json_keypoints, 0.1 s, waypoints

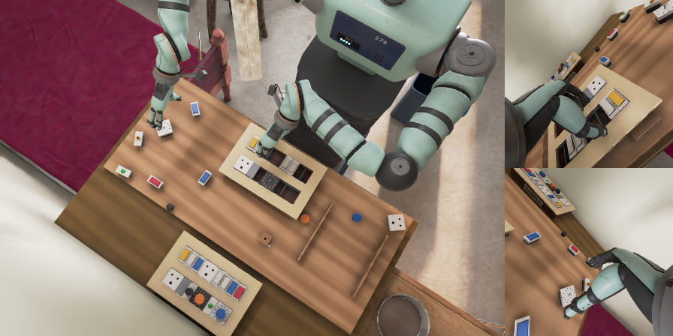R 507 -351 174, 0 0 -100, 100 0 0, 81, tips 13 -10 103, 18 89 104, 3 90 105. L 417 -82 102, 1 -2 -100, -100 5 -1, 35, tips 12 -8 105, 12 -73 105, 5 -37 63. Base. Camera 708 57 1107, -20 -13 -97, -55 83 0
{"right": {"points": [507.1, -351.1, 293.7, 457.0, -351.1, 173.6, 557.6, -351.0, 173.8], "thumb": [12.6, -10.4, 103.3], "index": [17.8, 89.0, 104.3], "middle": [3.4, 89.7, 105.3]}, "left": {"points": [415.9, -80.4, 222.2, 389.9, -81.0, 101.9, 444.6, -83.8, 102.6], "thumb": [12.5, -7.6, 104.8], "index": [12.5, -73.1, 105.3], "middle": [5.5, -36.7, 62.6]}, "base": [0.0, 0.0, 0.000]}

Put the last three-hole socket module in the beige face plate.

{"right": {"points": [507.9, -351.4, 293.2, 457.5, -351.3, 173.2, 558.1, -351.2, 173.1], "thumb": [12.6, -10.3, 103.3]}, "left": {"points": [411.4, 15.4, 221.1, 383.5, 20.2, 101.0, 440.3, 8.0, 101.3], "thumb": [12.6, -4.5, 104.8], "index": [12.6, -73.5, 105.2], "middle": [5.5, -36.7, 62.7]}, "base": [-0.1, 0.1, 0.000]}
